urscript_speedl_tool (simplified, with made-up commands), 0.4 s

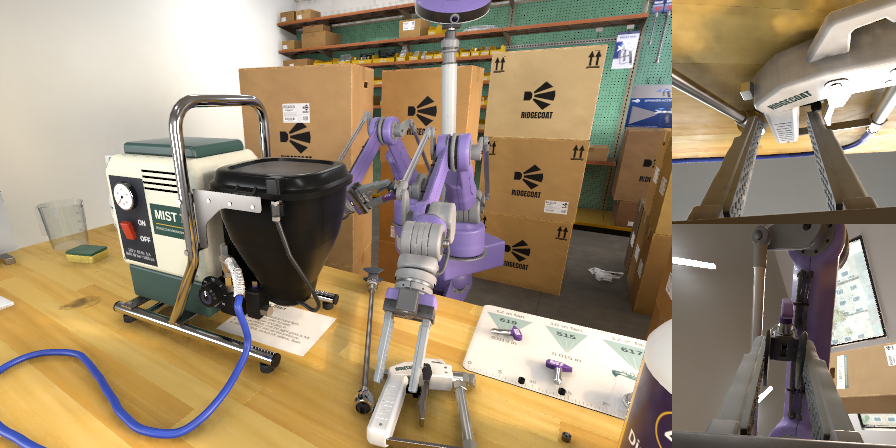R 129 213 904, 61 -36 -71, 58 81 8, 30. L 87 412 478, -27 71 -65, 92 0 -39, 43. Camera 447, 0 31 95, 100 1 0

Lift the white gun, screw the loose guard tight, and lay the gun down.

right: speedl(in_tool([0.000, 0.000, 0.000, 0.00, 0.00, 0.00]), a=5)
right: rq_move(253)
left: speedl(in_tool([-0.002, -0.001, 0.051, 0.00, 0.00, 0.00]), a=5)
left: rq_move(247)
